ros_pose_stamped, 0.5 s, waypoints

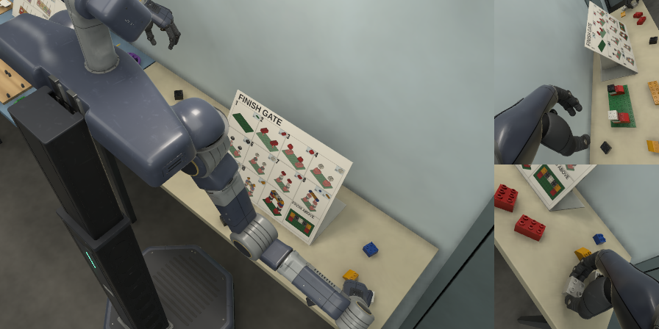R 222 -576 17, 1 0 -100, 92 40 1, 26, tips 15 25 124, 24 66 125, 6 66 125, -10 40 61, -21 39 55. L 406 318 311, 0 0 -100, -50 87 0, 42, tips 15 -18 125, 24 -75 125, 6 -75 125, -10 -41 66, -21 -39 59. Base. Camera -324 -727 1328, 44 41 -80, 68 -73 -1
right_pose: {position: {x: 0.2218, y: -0.5764, z: 0.0171}, orientation: {x: 0.548, y: 0.837, z: 0.002, w: 0.003}}
right_gripper: {position: 0.0256}
right_thumb: {thumb_x: 0.0154, thumb_y: 0.0254, thumb_z: 0.1241}
right_index: {index_x: 0.0239, index_y: 0.0659, index_z: 0.1255}
right_middle: {middle_x: 0.0063, middle_y: 0.0661, middle_z: 0.1251}
right_ring: {ring_x: -0.0099, ring_y: 0.0398, ring_z: 0.0613}
right_little: {little_x: -0.0206, little_y: 0.0392, little_z: 0.0550}
left_pose: {position: {x: 0.4055, y: 0.3181, z: 0.3115}, orientation: {x: -0.257, y: 0.967, z: 0.000, w: 0.000}}
left_gripper: {position: 0.0417}
left_thumb: {thumb_x: 0.0155, thumb_y: -0.0184, thumb_z: 0.1248}
left_index: {index_x: 0.0241, index_y: -0.0754, index_z: 0.1254}
left_middle: {middle_x: 0.0063, middle_y: -0.0749, middle_z: 0.1254}
left_ring: {ring_x: -0.0100, ring_y: -0.0406, ring_z: 0.0658}
left_little: {little_x: -0.0214, little_y: -0.0387, little_z: 0.0591}
base: {forward: 0.0000, left: 0.0000, turn_left: 0.000}

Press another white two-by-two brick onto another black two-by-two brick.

right_pose: {position: {x: 0.2269, y: -0.5672, z: 0.0574}, orientation: {x: 0.558, y: 0.829, z: 0.019, w: 0.010}}
right_gripper: {position: 0.0106}
right_thumb: {thumb_x: 0.0184, thumb_y: 0.0568, thumb_z: 0.1125}
right_index: {index_x: 0.0216, index_y: 0.0492, index_z: 0.1204}
right_middle: {middle_x: 0.0056, middle_y: 0.0503, middle_z: 0.1189}
right_ring: {ring_x: -0.0099, ring_y: 0.0403, ring_z: 0.0580}
right_little: {little_x: -0.0210, little_y: 0.0402, little_z: 0.0523}
left_pose: {position: {x: 0.4055, y: 0.3182, z: 0.3115}, orientation: {x: -0.257, y: 0.967, z: 0.000, w: 0.000}}
left_gripper: {position: 0.0422}
left_thumb: {thumb_x: 0.0154, thumb_y: -0.0185, thumb_z: 0.1248}
left_index: {index_x: 0.0240, index_y: -0.0757, index_z: 0.1254}
left_middle: {middle_x: 0.0062, middle_y: -0.0755, middle_z: 0.1254}
left_ring: {ring_x: -0.0101, ring_y: -0.0403, ring_z: 0.0651}
left_little: {little_x: -0.0206, little_y: -0.0388, little_z: 0.0590}
